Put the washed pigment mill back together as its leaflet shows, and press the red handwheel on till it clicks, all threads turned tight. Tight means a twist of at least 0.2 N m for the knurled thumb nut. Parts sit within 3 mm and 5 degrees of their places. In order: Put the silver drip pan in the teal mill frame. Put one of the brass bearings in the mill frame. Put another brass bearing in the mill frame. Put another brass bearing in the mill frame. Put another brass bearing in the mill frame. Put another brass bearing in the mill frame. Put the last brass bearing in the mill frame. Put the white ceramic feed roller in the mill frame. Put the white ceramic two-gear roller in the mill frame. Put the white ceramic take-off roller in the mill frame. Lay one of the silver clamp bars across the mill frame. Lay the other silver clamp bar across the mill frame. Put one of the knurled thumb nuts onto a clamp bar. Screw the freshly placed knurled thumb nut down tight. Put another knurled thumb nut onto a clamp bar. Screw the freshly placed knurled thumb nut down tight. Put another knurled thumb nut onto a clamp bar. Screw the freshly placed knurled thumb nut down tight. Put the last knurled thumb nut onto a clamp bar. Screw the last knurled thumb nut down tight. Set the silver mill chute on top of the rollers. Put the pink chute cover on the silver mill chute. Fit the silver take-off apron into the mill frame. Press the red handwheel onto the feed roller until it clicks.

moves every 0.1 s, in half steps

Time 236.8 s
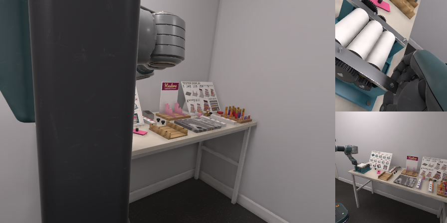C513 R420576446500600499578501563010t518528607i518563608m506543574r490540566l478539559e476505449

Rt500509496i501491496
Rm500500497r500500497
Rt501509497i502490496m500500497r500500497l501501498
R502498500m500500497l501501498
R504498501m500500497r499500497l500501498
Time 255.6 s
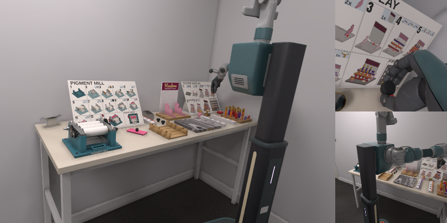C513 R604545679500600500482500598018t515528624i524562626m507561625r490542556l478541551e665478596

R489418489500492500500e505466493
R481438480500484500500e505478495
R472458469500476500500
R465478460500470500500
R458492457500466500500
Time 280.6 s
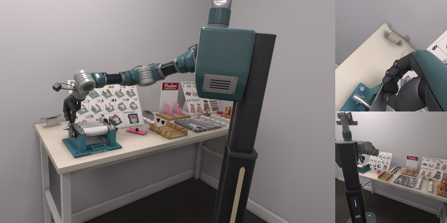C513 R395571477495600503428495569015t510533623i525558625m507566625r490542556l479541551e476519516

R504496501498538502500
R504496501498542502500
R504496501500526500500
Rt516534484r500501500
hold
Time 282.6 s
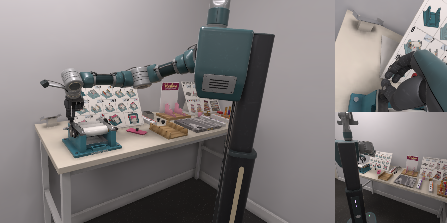C513 R393570481494600504468495595008t528549616i524571625m506572625r490540562l478539556e472520505

Rt479449506
Rt477448505r500500502l501500502
Rt475450504
Rt475452503r500501501
Rt473453502l500500501
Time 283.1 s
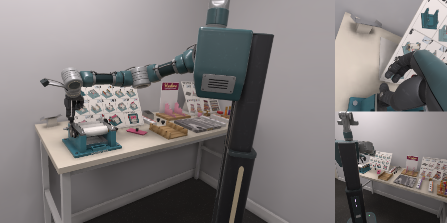C513 R392569482493600504469494595015t526542618i524571625m506572625r490540565l479539559e471520505

Rt471452502
Rt470452501
Rt468452501
R523510471t467453500
R518502480t469453500
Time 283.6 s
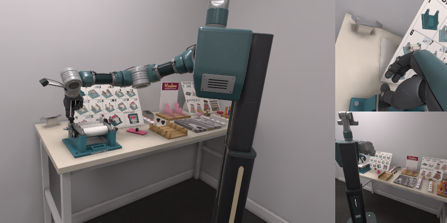C513 R392569482493600504469494595014t523543619i524571625m506572625r490540566l479539559e471520505

R513496488t469454500
R511488491t470455499
R513480490t472457498
R518480486t473463497e496488502
R509484495t497498499
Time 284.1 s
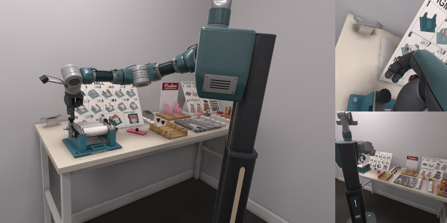C513 R394565480495600503466495594057t496500621i524571625m506572625r490540566l479539559e471518505

R501490492t515518503
R502494488t518522503
R504496487t513516501
Rt507508500
hold
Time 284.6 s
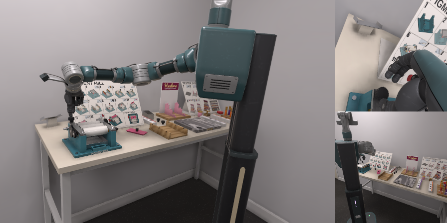C513 R394564479495600503466496594036t514521624i524571625m506572625r490540566l479539559e471517506

hold
R502498498500486500500
R502498498502472500500
R502500500502466500500
R502500500502464498500
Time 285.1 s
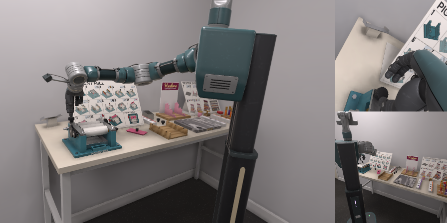C513 R394564479495600503451495587035t515522624i524571625m506572625r490540566l479539559e472517510

R502498498502464498500
R502498498500464500500
R502498498500464500500e512492533
R502500498502464500500
R502498498502466500500
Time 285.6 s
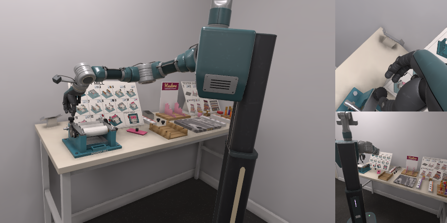C513 R394564479495600503428495569035t515522624i524571625m506572625r490540566l479539559e476516518

R504500498502466498500
R502500498502464498500
R502500498500464498500
R502498498500466500500
R502498498500466500500e513488527
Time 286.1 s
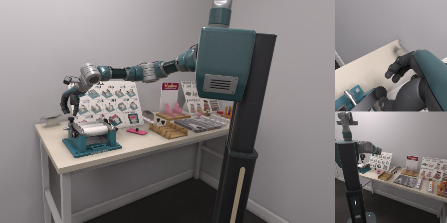C513 R394564479495600503409495541035t515522624i524571625m506572625r490540566l479539559e480515525

R502500500502464500500
R502498498502464500500
R502498498502464498500
R502500498500468498500t500501500i500499500m500498500
R508514497500480500500t500506499i500497499m500497499
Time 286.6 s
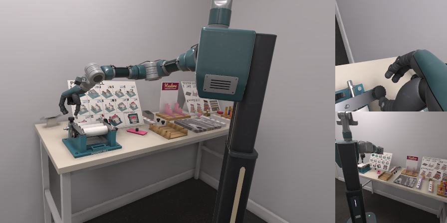C513 R394564479496600503401495510034t515522624i524571625m506572625r490540566l479539559e483513531

R513528492t500501500i500499500m500499500
R511530491t500508498i499496499m500496499r500500499l500500499
R505524491500500500500t500498501i500501501m500501501r500500501l501500500
R501516496
R502510498r500500501l500500501
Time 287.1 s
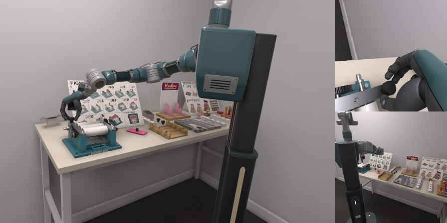C513 R395570478495600503400495507030t515525624i524570625m506570625r490540566l479539559e484516531

hold
hold
Rt500504500i500496500m500497500
Rt500507500i500494500m500495500
Ri500494500m500495500
Rt500506500i500494500m500495500
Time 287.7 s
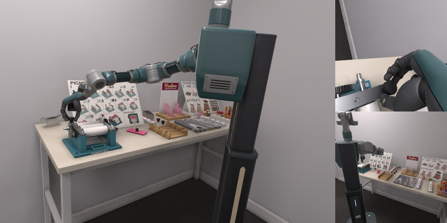C513 R395571478495600503400495507022t515529625i524565626m506567626r490540566l478539560e484516531

Rt500500499i500494500m500495500
Rt500502499i500498499m500499499
Rt501516495i499493497m500493497r500500498l501500499
Rt503529489i498488495m500488494r500500497l501500497
R502498498500504500500t504537483i497483493m499483492
R500498498500524502500t504535484r500500497l501500497
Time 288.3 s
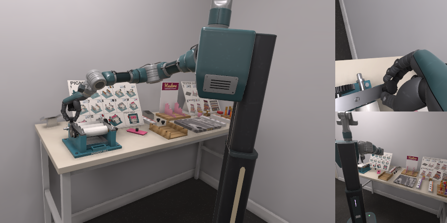C513 R396571478496600503400495508016t516532624i524562625m506565625r490540564l479539557e484516530

R500496498498546502500t503531487i497485495m500484493r500500497l501500497e482508472
R500496498498562502500t503526490i498488496m501486494r500500497
R500496500498568502500t506529488i497488496m500484493r500500497l500500498
R500496500498570502500t509533485i497487495m498482492r500500497l500500498
R502496502498566502500t512534484m498480491l500500498e471508447
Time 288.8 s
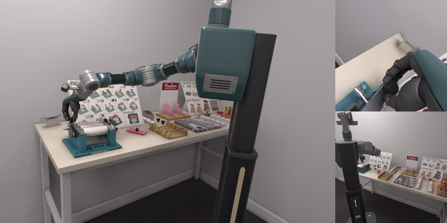C513 R395571477496600502417495555015t507533623i524558624m507567625r490540560l479539554e479520520

R502494504498560502500t516534484r500501498l500501498
R504494503500550502500t518533485m499479490
R504494503500532500500t520534485r499501498
Rt522534484m497478490r499501499l500501499
R506494503
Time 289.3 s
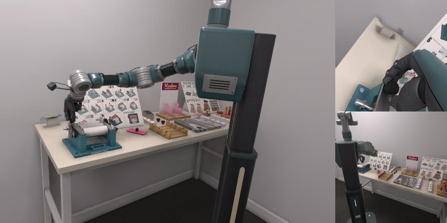C513 R394571477495600502440495580013t504534622i524557624m507567625r490541557l479541552e475521512

R506494503502502500500t524534484i497489495r500501499l500501499
hold
Rt517527489i497491496m501484493
Rt505509498i498495499m501496499
Rt498499500i499498500m501502501r500500501
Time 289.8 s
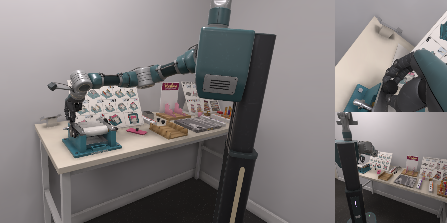C513 R395571478495600503440495580014t506533623i525560625m505565625r490542556l478542551e475521512

Ri499499499m500503500
Rt499499499i499500499
Rt500499499i499501499m500503499
Rt502494500i499505500m500506500r500499501l500499501
Rt507490501i500509500m501507500r500499502l500499504
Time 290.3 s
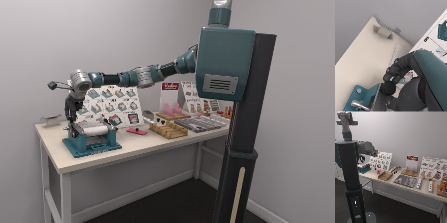C513 R395571478495600503441495581022t505529623i525564625m505570625r490541557l478541551e475521512

Rt508492501i499510500m501504500r500499506l500499503
Rt507496501i499506500m501499500l501499505
Ri499501501m501497500l500500503
Rt502500501r500500502l500500503
Rt502501500i500499500r500500502l500500502
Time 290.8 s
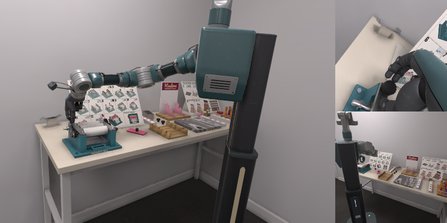C513 R395571478495600503441495581035t514522624i524572626m506572625r490540563l478540557e475521512

Rr500500502
Rr500500502
R502498498l500500501
R502488498
R502476500
R509466505500498500500l501499501
R516462516500494500500
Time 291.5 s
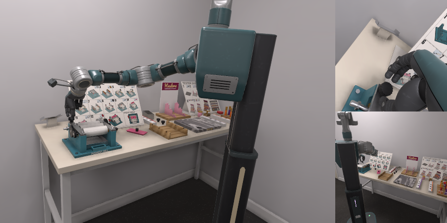C513 R395568478495600503441495580033t515523624i524571625m506571625r490540566l478540559e475520513

R530464534500486500500
R545472551500478498500e540484578
R561484567500472498500e563484599
R570492578498468498500e582484609
R575498583498466498500e598484609
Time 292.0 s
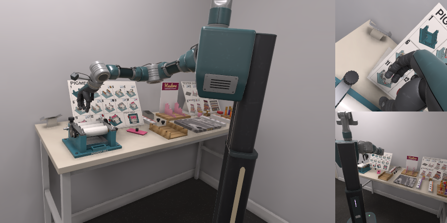C513 R408561493495600502426495567033t515523624i524571625m506571625r490540566l479539560e488516534

R575500585500464498500e605476600
R575500585500464498500e612466591
R577500585500464498500
R577498585500464498500
R575498585500464498500
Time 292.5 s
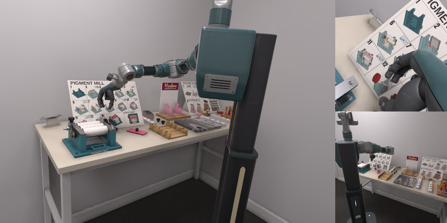C513 R427561515496600500408496539033t515523624i524571625m506571625r490540566l479539560e517507557

R575498585500464498500
R575500585500464498500
R575500585500464498500
R577500585500464498500
R577498585500464498500
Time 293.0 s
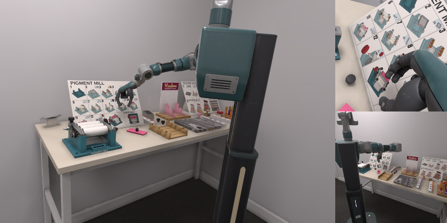C513 R445561535497600500401498511033t515523624i524571625m506571625r490540566l479539560e547492564

R575500583500464498500
R573498582500466498500
R570498578500466498500
R570498578500466498500e545478490
R570500578500466498500e541490491
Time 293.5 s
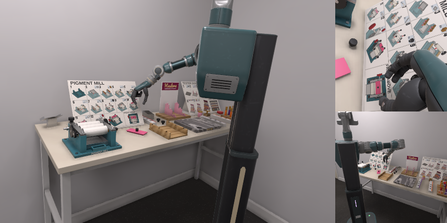C513 R465561559499600499402499478033t515523624i524571625m506571625r490540566l479539560e563481562

R572498580500464500500e533498492
R574496579500462500500e522502495
R574498579500462500500e510508499
R572500580500462500500e498514502
R565512572500466498500
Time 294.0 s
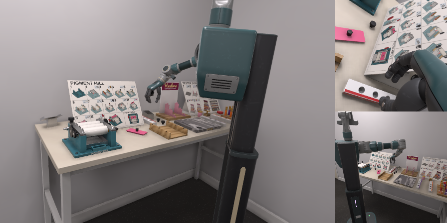C513 R482561579499600499413499451033t515523624i524571625m506571625r490540566l479539560e569481561

R554526560502472498500
R539548539502482498500
R525568523502488500500
R513580510
R504582501
